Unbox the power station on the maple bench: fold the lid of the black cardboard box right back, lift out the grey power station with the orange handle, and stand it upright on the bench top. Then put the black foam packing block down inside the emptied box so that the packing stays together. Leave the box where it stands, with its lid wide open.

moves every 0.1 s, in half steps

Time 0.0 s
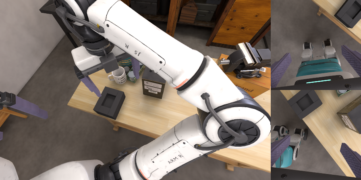C563 R476594303500600500589500545128e533557266 L404594270500600500589500545128e347558234

R500500500500500500460
R506504507500502500460 L493500498
R513508519500508500460 L484500494e488496487
R530518542500516500460 L468500488e475488469
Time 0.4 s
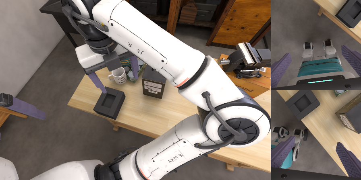C563 R478595306500600500591500541094e533558266 L401594269500600500589500545128e345558232

R548530564500522500460 L452500482e464482452
R559536579500528500460 L440500479e459482441
R565540586500532500460 L436500478e460484436
R566540590502534499477 L434498476e462486438
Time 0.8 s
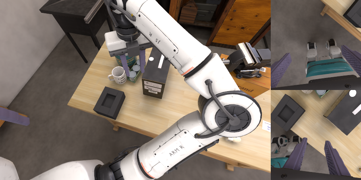C563 R491603324499600499598501521040e536564271 L388594265500600500589500545128e337554220

R568542591502534499500 L433498475e461498446
R568542591501534498500 L433500475e462504450
R566544592501534498500 L434500476e468504449
R563548589502532499500 L436500476e469508454
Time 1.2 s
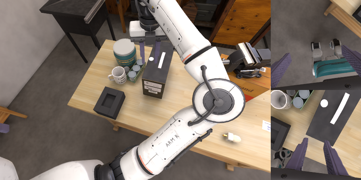C563 R505612343499600499600500495040e535567278 L374594259501600500589499545128e328554208

R565554586502530499500 L438500477e467516463
R562558583501530498500 L447500481
R556560576503528497500 L463500487
R543550561504522499500 L481500493
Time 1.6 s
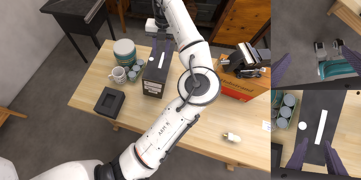C563 R518625360500600499597500474040e531571287 L364594256501600500589499545128e322558202

R530534542502514499500
R515516525502508499500
hold
R501500502
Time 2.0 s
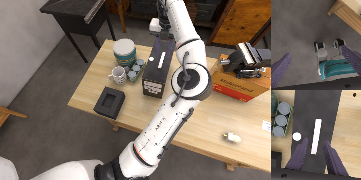C563 R521628364500600499595500469040e528573291 L364594256500600500589500545128e322558202

R500500500
R500500500502500499495
R501512502
R502528506
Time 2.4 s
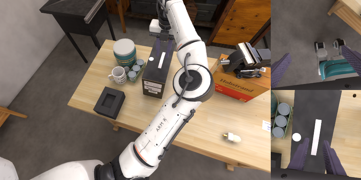C563 R521630364500600500595500469035e529574290 L364594255500600500589500545128e322558202

R502538506500498500500
R501538504
R500530500
R500518500
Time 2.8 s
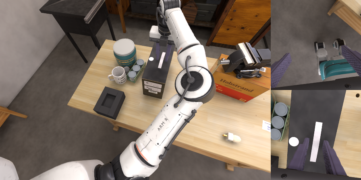C563 R521637365500600500595500470035e531576290 L364594256500600500589500545128e322558202

R500510500
R500504500
hold
R500498500500500500465
hold
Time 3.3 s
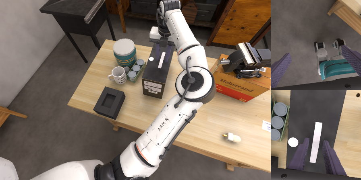C563 R521638365500600500595500470035e531577290 L364594256500600500589500545128e322558202

hold
hold
hold
hold
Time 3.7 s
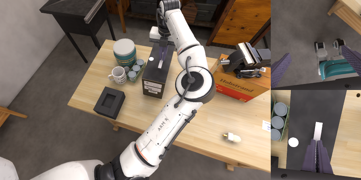C563 R521638365500600500595500470003e531577290 L364594256500600500589500545128e322558202

hold
R500498500502500506500
R502496499504500514500
R502490499508500523500
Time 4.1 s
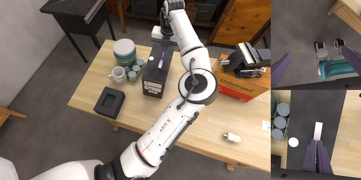C563 R521637365493600502595508470003e533578289 L364594256500600500589500545128e322558202

R504488499510500528500
R506486498511500532500
R506486498511500534500
R508486498509500535500
